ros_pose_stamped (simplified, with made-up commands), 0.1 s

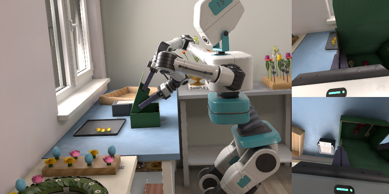R 487 -185 172, 49 1 -87, -1 100 1, 2. L 492 27 118, 85 5 -52, 7 -100 1, 2. Base. Camera 311 1850 543, 8 -98 -20, -100 -7 -7
right_pose: {position: {x: 0.4867, y: -0.1852, z: 0.1723}, orientation: {x: -0.002, y: 0.968, z: 0.006, w: 0.253}}
right_gripper: {position: 0.0020}
left_pose: {position: {x: 0.4916, y: 0.0272, z: 0.1181}, orientation: {x: -0.872, y: -0.032, z: -0.488, w: 0.011}}
left_gripper: {position: 0.0023}
base: {forward: 0.0000, left: 0.0000, turn_left: 0.000}

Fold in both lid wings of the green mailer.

right_pose: {position: {x: 0.4732, y: -0.1844, z: 0.1604}, orientation: {x: 0.018, y: 0.947, z: 0.001, w: 0.320}}
right_gripper: {position: 0.0000}
left_pose: {position: {x: 0.4940, y: 0.0277, z: 0.1087}, orientation: {x: -0.839, y: -0.016, z: -0.544, w: 0.003}}
left_gripper: {position: 0.0000}
base: {forward: 0.0001, left: -0.0001, turn_left: 0.000}
